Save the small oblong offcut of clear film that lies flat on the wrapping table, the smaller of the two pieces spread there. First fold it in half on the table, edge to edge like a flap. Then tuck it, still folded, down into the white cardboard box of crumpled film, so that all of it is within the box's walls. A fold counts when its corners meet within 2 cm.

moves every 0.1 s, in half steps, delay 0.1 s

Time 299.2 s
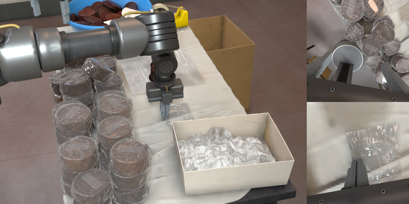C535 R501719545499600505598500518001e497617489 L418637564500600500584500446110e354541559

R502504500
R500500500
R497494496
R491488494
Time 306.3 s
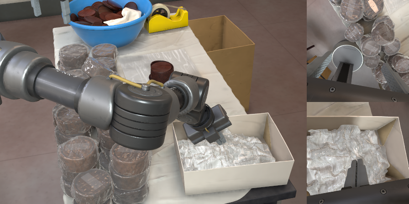C535 R538699486543583536587451509001e489616407 L418637564500600500584500446110e354541559

R486516499498500511500
R490510500499500506500
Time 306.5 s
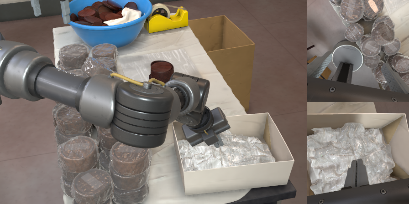C535 R537701486539585535589455509001e490615408 L418637564500600500584500446110e354541559

hold
R498502500
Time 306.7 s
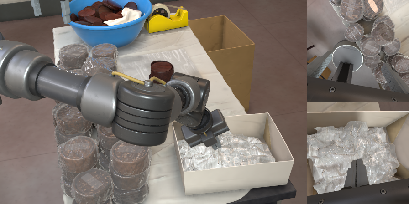C535 R536702486537586535590457509001e490615409 L418637564500600500584500446110e354541559

hold
hold
hold
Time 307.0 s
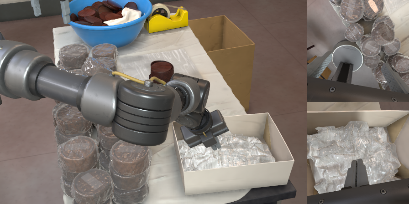C535 R535702486537586535590458509001e491615409 L418637564500600500584500446110e354541559

hold
hold
